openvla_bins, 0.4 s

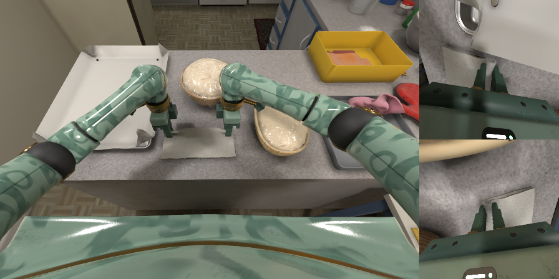R 65 -31 631, 0 62 79, 3 79 -62, 14. L -142 -26 627, 6 61 79, -2 -79 61, 14. Base. Head 0 60. Camera 549, 0 -50 -87

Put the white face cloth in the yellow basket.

129 131 127 126 128 128 16 128 130 126 126 128 128 17 128 128 128 128 128
